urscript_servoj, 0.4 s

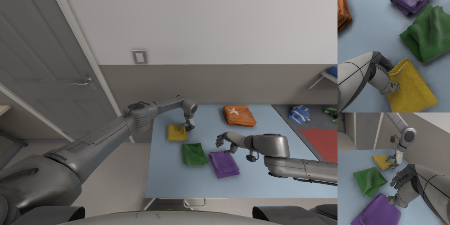R joints 18 90 -69 139 10 -29 69, 395 -294 913, -6 12 -99, 88 47 0, 30, tips 15 28 134, 25 73 135, 6 74 135, -12 75 132. L joints 69 -1 -77 34 -105 69 141, 587 -102 794, -3 57 -82, -4 82 57, 24, tips 15 -30 134, 24 -71 135, 6 -71 135, -12 -71 131. Torso joints 801. Base. Head 0 48. Camera 134 -4 1498, 67 0 -75, 0 -100 0
servoj([0.3214, 1.5730, -1.2028, 2.4302, 0.1731, -0.5117, 1.2109]) # right
rq_move(182) # right
set_thumb([0.015, 0.028, 0.134]) # right
set_index([0.025, 0.073, 0.135]) # right
set_middle([0.006, 0.074, 0.135]) # right
set_ring([-0.012, 0.075, 0.132]) # right
servoj([1.2010, -0.0169, -1.3430, 0.5907, -1.8262, 1.1982, 2.4635]) # left
rq_move(196) # left
set_thumb([0.015, -0.030, 0.134]) # left
set_index([0.024, -0.071, 0.135]) # left
set_middle([0.006, -0.071, 0.135]) # left
set_ring([-0.012, -0.071, 0.131]) # left
set_torso([0.801])
set_base([0.000, 0.000, 0.0000])
set_head([-0.0012, 0.8371])

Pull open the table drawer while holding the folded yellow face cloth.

set_thumb([0.015, 0.028, 0.133]) # right
set_ring([-0.012, 0.074, 0.132]) # right
servoj([1.2079, -0.0461, -1.3471, 0.5832, -1.8300, 1.2006, 2.4879]) # left
rq_move(195) # left
set_thumb([0.015, -0.031, 0.134]) # left
set_index([0.024, -0.072, 0.135]) # left
set_ring([-0.011, -0.071, 0.131]) # left
set_base([0.000, 0.000, 0.0001])
